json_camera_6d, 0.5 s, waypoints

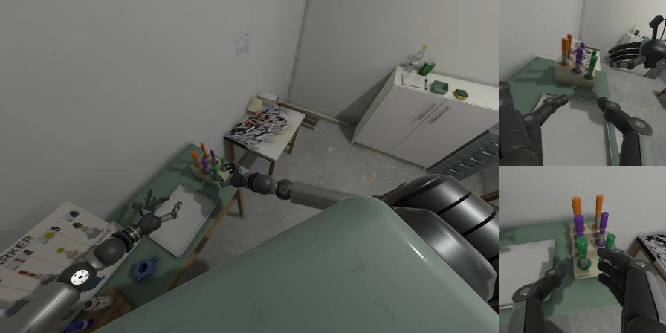R -115 34 778, -71 -14 69, 58 -67 46, 45, tips 0 -32 145, 23 31 147, 0 31 147, -23 31 147. L -315 145 676, 43 -47 77, 90 29 -33, 44, tips 0 32 145, 23 -102 129, 0 -30 146, -23 -99 132. Base. Camera 805, 0 -57 -82
{"right": {"position": [-0.115, 0.034, 0.778], "rotation": [-0.400, -0.730, -0.554, 0.579, -0.670, 0.464], "gripper": 0.045, "thumb": [0.000, -0.032, 0.145], "index": [0.023, 0.031, 0.147], "middle": [0.000, 0.031, 0.147], "ring": [-0.023, 0.031, 0.147]}, "left": {"position": [-0.315, 0.145, 0.676], "rotation": [0.069, -0.835, -0.545, 0.899, 0.289, -0.329], "gripper": 0.044, "thumb": [0.000, 0.032, 0.145], "index": [0.023, -0.102, 0.129], "middle": [0.000, -0.030, 0.146], "ring": [-0.023, -0.099, 0.132]}, "base": [0.000, 0.000, 0.000]}

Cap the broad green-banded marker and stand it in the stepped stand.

{"right": {"position": [-0.107, 0.029, 0.764], "rotation": [-0.436, -0.734, -0.520, 0.580, -0.671, 0.462], "gripper": 0.045, "thumb": [0.000, -0.031, 0.144], "index": [0.023, 0.030, 0.147], "middle": [0.000, 0.030, 0.147], "ring": [-0.023, 0.030, 0.147]}, "left": {"position": [-0.314, 0.145, 0.675], "rotation": [0.069, -0.835, -0.545, 0.899, 0.289, -0.328], "gripper": 0.045, "thumb": [0.000, 0.032, 0.145], "index": [0.023, -0.102, 0.129], "middle": [0.000, -0.030, 0.146], "ring": [-0.023, -0.104, 0.128]}, "base": [0.000, 0.000, -0.001]}
